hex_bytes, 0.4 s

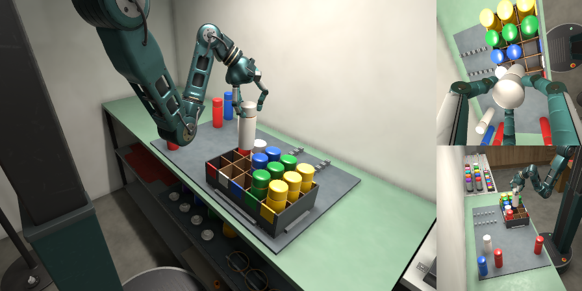R 96 309 731, 24 97 -2, -97 24 9, 48, tips 0 -31 152, 28 16 152, -29 17 152. Base. Camera 632, 0 52 85, 100 0 0

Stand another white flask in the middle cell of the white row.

80C890A6680280F813C63800800800800800800800800800800800800
